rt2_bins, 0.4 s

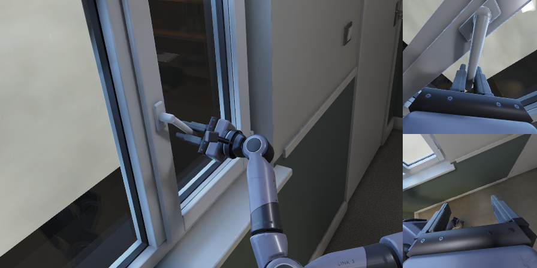R 348 -190 1372, 54 43 -73, 57 -82 -6, 94. L 458 660 1297, 71 70 0, 54 -54 65, 21. Camera -493 747 1843, 85 -11 -51, -19 -98 -10

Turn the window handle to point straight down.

0 129 128 128 128 128 128 0 113 140 118 168 171 130 255
